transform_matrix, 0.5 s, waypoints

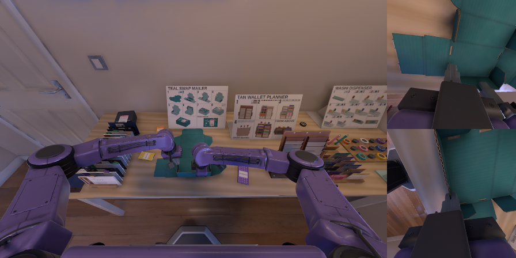R 413 -35 52, 5 1 -100, 100 2 5, 3. L 475 90 63, 2 -18 -98, 2 -98 18, 0. Base. Head 0 48. Camera 127 0 714, 67 0 -74, 0 -100 0
right matrix: -0.022 0.999 0.047 0.413 1.000 0.022 0.008 -0.035 0.007 0.047 -0.999 0.052; gripper: 0.003
left matrix: 1.000 0.017 0.017 0.475 0.019 -0.984 -0.179 0.090 0.013 0.179 -0.984 0.063; gripper: 0.000
base: 0.000 0.000 0.000
head: 0.000 0.836

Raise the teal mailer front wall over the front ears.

right matrix: -0.014 0.999 0.049 0.413 1.000 0.013 0.008 -0.035 0.007 0.049 -0.999 0.047; gripper: 0.022
left matrix: 1.000 0.017 0.005 0.472 0.017 -0.985 -0.174 0.090 0.002 0.174 -0.985 0.051
head: -0.001 0.835
